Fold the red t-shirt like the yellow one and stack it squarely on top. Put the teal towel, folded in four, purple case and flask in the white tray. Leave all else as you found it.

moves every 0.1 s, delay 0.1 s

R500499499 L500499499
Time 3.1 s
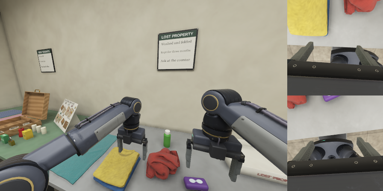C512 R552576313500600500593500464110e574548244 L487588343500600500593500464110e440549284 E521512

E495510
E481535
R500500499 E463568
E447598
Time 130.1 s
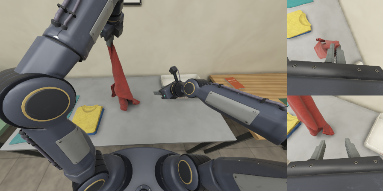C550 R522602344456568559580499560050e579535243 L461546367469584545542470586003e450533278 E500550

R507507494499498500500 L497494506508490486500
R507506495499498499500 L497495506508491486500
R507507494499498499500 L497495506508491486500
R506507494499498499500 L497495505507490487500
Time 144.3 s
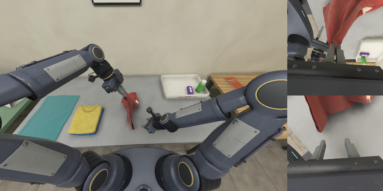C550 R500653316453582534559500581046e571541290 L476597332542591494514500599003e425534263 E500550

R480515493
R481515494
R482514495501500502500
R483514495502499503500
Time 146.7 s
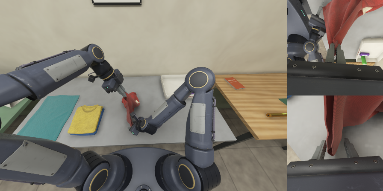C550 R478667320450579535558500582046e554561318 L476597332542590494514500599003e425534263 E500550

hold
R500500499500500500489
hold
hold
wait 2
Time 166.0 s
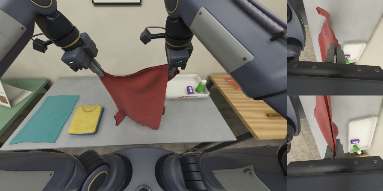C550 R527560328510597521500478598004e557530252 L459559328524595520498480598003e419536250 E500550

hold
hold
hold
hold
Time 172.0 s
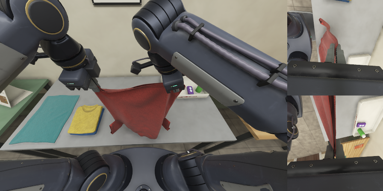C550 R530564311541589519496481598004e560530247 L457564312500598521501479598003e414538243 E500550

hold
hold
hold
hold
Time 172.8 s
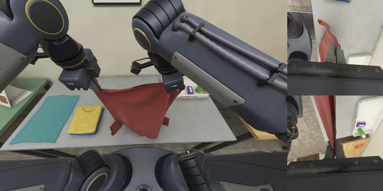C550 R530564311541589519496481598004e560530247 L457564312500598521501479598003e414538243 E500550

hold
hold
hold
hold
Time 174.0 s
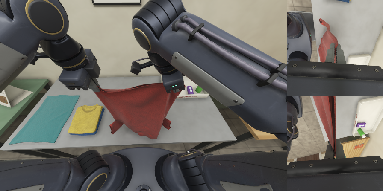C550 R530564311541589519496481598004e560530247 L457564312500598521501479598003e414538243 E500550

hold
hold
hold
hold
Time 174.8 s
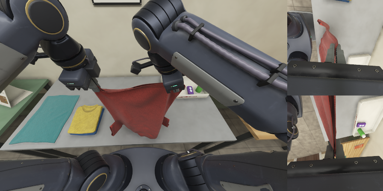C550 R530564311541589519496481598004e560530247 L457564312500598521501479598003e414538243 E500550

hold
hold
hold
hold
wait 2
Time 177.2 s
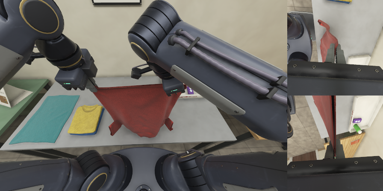C550 R532564312547585525494475597004e562531246 L455564312500598521500479598003e413539242 E500550

hold
hold
hold
hold
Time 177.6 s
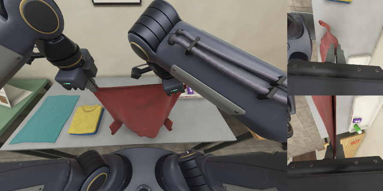C550 R532564312547585525494475597004e562531246 L455564312500598521500479598003e413539242 E500550

hold
hold
hold
hold
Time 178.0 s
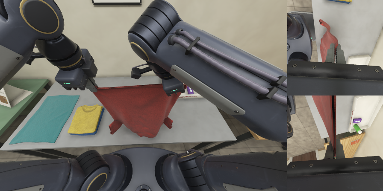C550 R532564312547585525494475597004e562531246 L455564312500598521500479598003e413539242 E500550

hold
hold
hold
hold
hold
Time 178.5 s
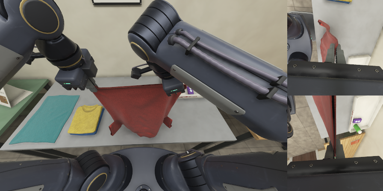C550 R532564312547585525494475597004e562531246 L455564312500598521500479598003e413539242 E500550

hold
hold
hold
hold
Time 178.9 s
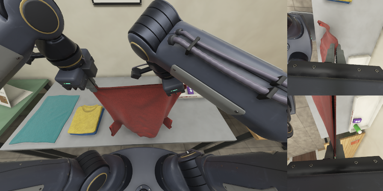C550 R532564312547585525494475597004e562531246 L455564312500598521500479598003e413539242 E500550

hold
hold
hold
hold
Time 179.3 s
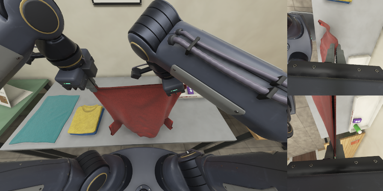C550 R532564312547585525494475597004e562531246 L455564312500598521500479598003e413539242 E500550

hold
hold
B494500500
B481500500
B465500500
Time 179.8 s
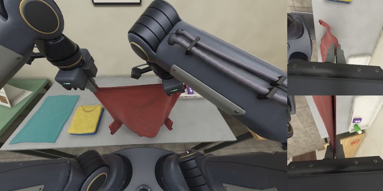C550 R532565311547585525494475597004e562531244 L455565312500598520500480598003e413539239 E500550

B454500499
B447500499
B447500500
B455500500
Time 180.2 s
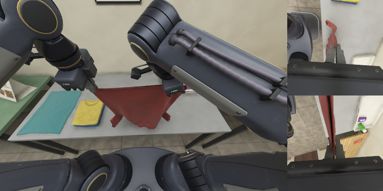C550 R532564311547585525494474596004e562531244 L455564312500598521501479598003e413539239 E500550

B467500500
L500500502 B484500500
hold
hold
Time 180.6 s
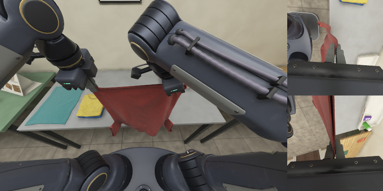C550 R532564312547585526494474596004e562531248 L455564312500598521501479598003e413539243 E500550

hold
hold
hold
hold
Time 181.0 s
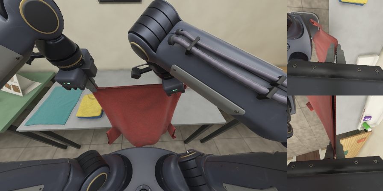C550 R532564312547585525494475597004e562531246 L454564312500598521500479598003e413539242 E500550

hold
hold
hold
hold
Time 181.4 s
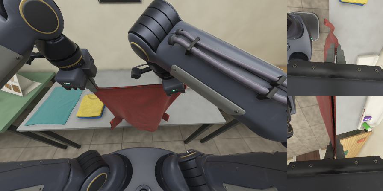C550 R532564312547585525494475597004e562531246 L454564312500598521500479598003e413539242 E500550

hold
hold
hold
hold
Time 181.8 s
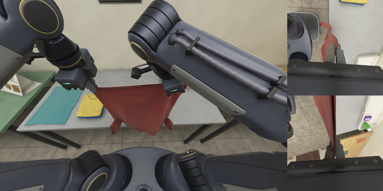C550 R532564312547585525494475597004e562531246 L454564312500598521500479598003e413539242 E500550

hold
hold
hold
hold
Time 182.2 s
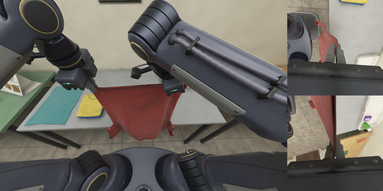C550 R532564312547585525494475597004e562531246 L454564312500598521500479598003e413539242 E500550

hold
hold
hold
hold
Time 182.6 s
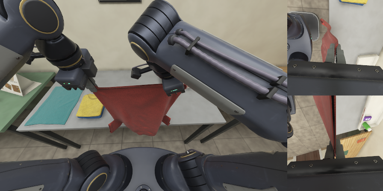C550 R532564312547585525494475597004e562531246 L454564312500598521500479598003e413539242 E500550

hold
hold
hold
hold
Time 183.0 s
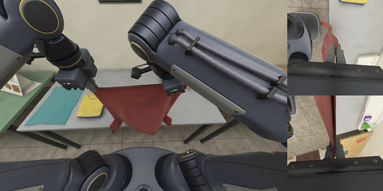C550 R532564312547585525494475597004e562531246 L454564312500598521500479598003e413539242 E500550

hold
hold
hold
hold
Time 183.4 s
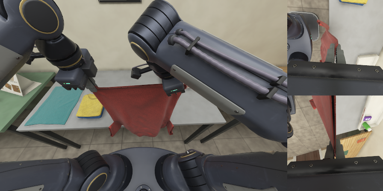C550 R532564312547585525494475597004e562531246 L454564312500598521500479598003e413539242 E500550

hold
hold
hold
hold
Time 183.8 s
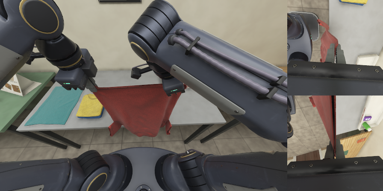C550 R532564312547585525494475597004e562531246 L454564312500598521500479598003e413539242 E500550

hold
hold
hold
hold
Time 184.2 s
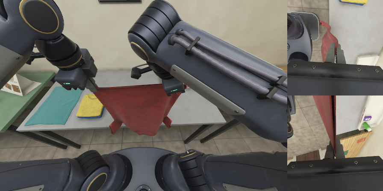C550 R532564312547585525494475597004e562531246 L454564312500598521500479598003e413539242 E500550

hold
hold
hold
hold
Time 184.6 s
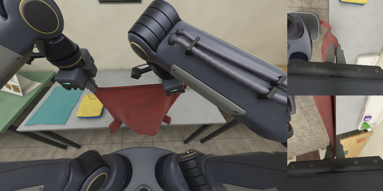C550 R532564312547585525494475597004e562531246 L454564312500598521500479598003e413539242 E500550

hold
hold
hold
hold
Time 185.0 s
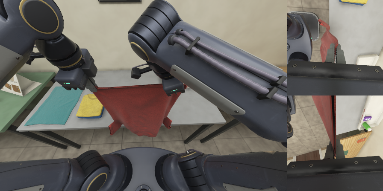C550 R532564312547585525494475597004e562531246 L454564312500598521500479598003e413539242 E500550

R500503498 L501503498
R500508497 L501508497
R500516495 L500515495
R500523494 L500522494
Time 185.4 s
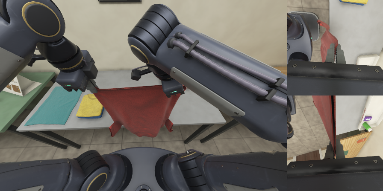C550 R532567311547585525494475597004e564531247 L455567311500598521501479598003e412539240 E500550

R500529494 L500529494
R500534495 L501534495
R500535496 L501535496
R500535497 L501535497
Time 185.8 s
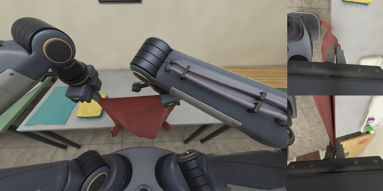C550 R531580309547585525494474596004e567531248 L455580309500598521500479598003e410541236 E500550

R500535499 L500535498
R500535500e490498496 L500534500
R500536502499500500500e485498495 L500535503
R500535505e481498497 L500536505
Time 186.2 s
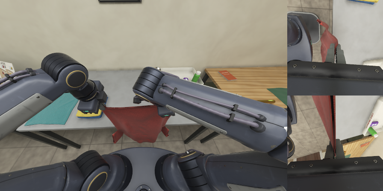C550 R531595309547585525494475597004e563531246 L455595309500598521500479598003e410542234 E500550

R500535509e478498499 L501535507
R500536510e474497499 L501535509
R500535511e471498501 L500535511
R500535513e468499504 L500535513
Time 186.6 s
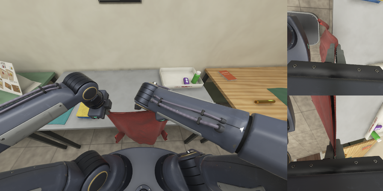C550 R531610313547585524494476597004e551530246 L455610313500598520500480598003e413540238 E500550

R500533515e467501508 L500533514
R501533515e466502511 L500533515
R501531515e467504514 L501531516
R500529516e468505516 L501529516
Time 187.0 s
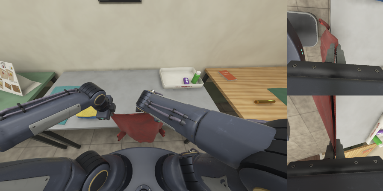C550 R531625319548585524494476597004e536531251 L455625319500598520501480598003e418536248 E500550

R500528517 L501528517
R500527518 L500526518
R500527521 L500526521
R501526524 L501526523
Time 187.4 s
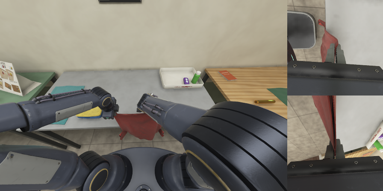C550 R531637327547585524494476597004e523535261 L455637327500598520500480598003e424534262 E500550

R501526526 L501526526
R500525527 L501525528
R500523528 L500523529
R501521530 L500521529
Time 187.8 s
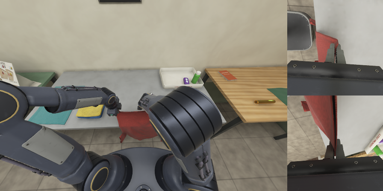C550 R531648338547585524494476597004e513541274 L455648338500598520501480598003e431536279 E500550

R501519531 L501519530
R500517531 L501517531
R501514531 L501514532
R501512531501500501500e493517525 L501511531501500500500
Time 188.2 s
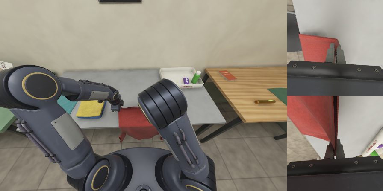C550 R531657351547585524494476597004e510549287 L455657352500598520500480598004e435541293 E500550

R501510531502500501500e494517522 L501509531
R500509532502499500500e497517522 L500509531502500500500
R500508532502499500500 L500509533
R501508532502499500500 L501508533502500500500
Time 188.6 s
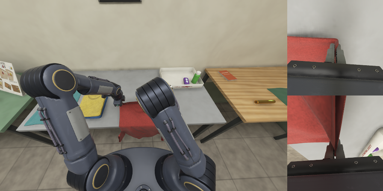C550 R531661365547584526494474596004e508556297 L455661365500598521501479598003e437548303 E500550

R501508533502499500500 L501507533
R501508534502500500500 L500507533
R500506534503500500500 L500506534502500500500
R500506536 L501506535
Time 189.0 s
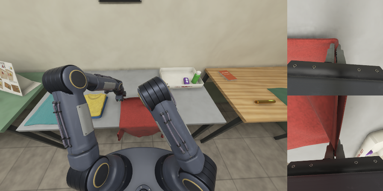C550 R532665379547584528494472596004e509564306 L455665380500597522500478597004e438555312 E500550

R500505536502499500500 L501505536
R501504537502499500500 L501504537501500500500
R501503537502499500500 L500503538502500500500
R500503536502499500500 L501502536
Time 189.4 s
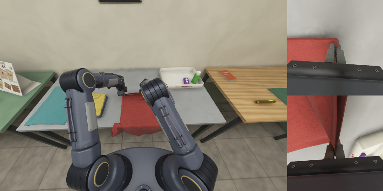C550 R532667395547583530493470595004e512573315 L455667395500597524500476597003e440565320 E500550

R500502533 L500501533
R501501528502500500500 L500501528501500500500
R501499520502500500500 L501499520
R500499512 L501499512
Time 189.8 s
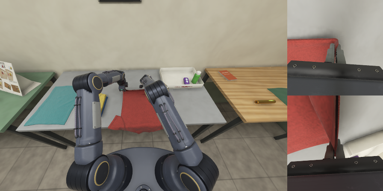C550 R532668408547582532492468594004e515582322 L455668409500597525500475597003e441574326 E500550

R500498505 L500499505
L500499501501500500500
hold
R501500499
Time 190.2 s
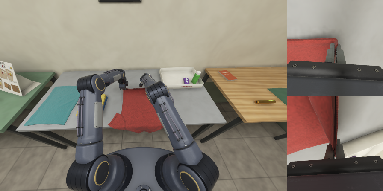C550 R532668411547582532492467594004e516583323 L455668411500597526500474597003e442575327 E500550

hold
hold
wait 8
B502500500
B512500500
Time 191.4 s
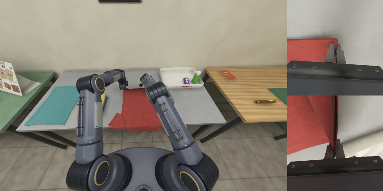C550 R532668411547582532492467594004e516584323 L455668411500597526500474597003e442575327 E500550

B526500500
B540500500
B549500500
B551500500
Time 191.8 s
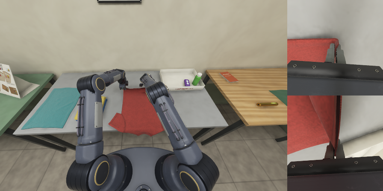C550 R532668411547582532492467594004e516584326 L455668412500597526500474597003e442576330 E500550

B549500500
B539500500
B525500499
B511500499
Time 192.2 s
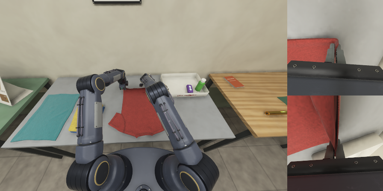C550 R532668410547582532492468594004e516583322 L455668410500597525500475597003e442575327 E500550

hold
hold
hold
hold
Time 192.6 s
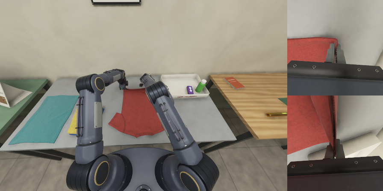C550 R532668411547582533492467594004e516583323 L455667411500597526500474597003e442575327 E500550

hold
hold
R500501499 L501502499
R500504500499500501500 L501505500499500500500
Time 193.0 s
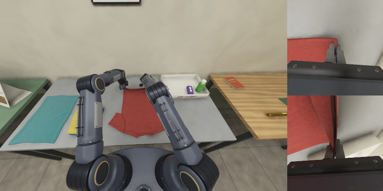C550 R531668411547582532492467594004e516584323 L455668411500597526500474597003e442576327 E500550

R500508500498500501500 L501509500498500500500
R500510501498500501500 L501511500498500500500
R499509501499500501500 L501510500
R500506500499500501500 L501507500499500500500
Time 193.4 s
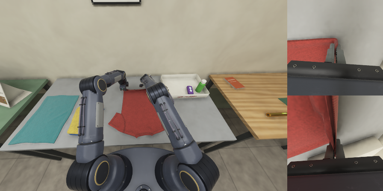C550 R531672411546583530493470595004e517587325 L455673412500597523500477597003e442579329 E500550

R500502499 L501503500
hold
hold
hold
R501500499500500500509 L501499499500500500509
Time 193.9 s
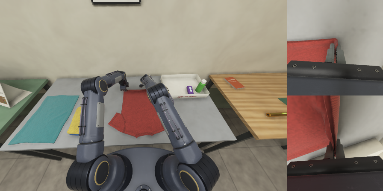C550 R531673412546584530493470595004e517588325 L456674412500597523500477597003e443581330 E500550

hold
hold
hold
hold
hold
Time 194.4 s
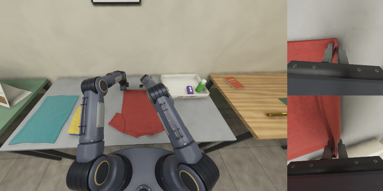C550 R531673412546584530493470595013e517588325 L456674412500597522500477597012e443581330 E500550

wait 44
R500499499500500500512 L500499499500500500512
hold
hold
hold
hold
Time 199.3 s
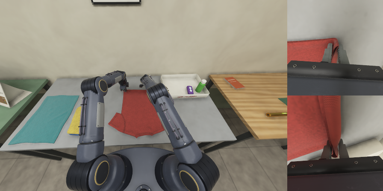C550 R531673412546584530493470595025e517588325 L456674412501597522500478597025e442581330 E500550

hold
hold
hold
hold
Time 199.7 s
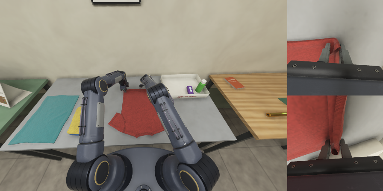C550 R531673412546584530493470595025e517588325 L456674412501597522500478597024e443581330 E500550

hold
hold
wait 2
R501499500 L501499501
R501499503501500500500 L501499503
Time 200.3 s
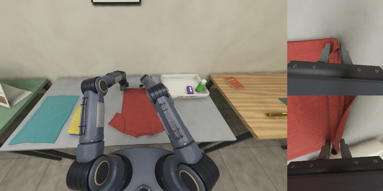C550 R531673412546584530493470595025e517588325 L456674412500597522500478597024e443581330 E500550

R501499506502500501500 L500499506501500501500
R500498509502500501500 L500498509502500501500
R500498510502499501500 L501497511502500500500
R501497511503499501500 L501497511502500500500
